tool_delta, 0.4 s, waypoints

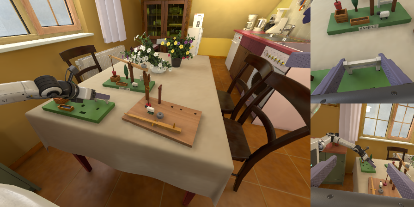R 225 62 148, -92 7 38, 38 1 92, 128. L -302 355 543, 22 63 75, 96 0 -28, 83. Base. Camera 418, 0 60 80, 100 0 0

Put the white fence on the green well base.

L493500506500500500490 B500500500
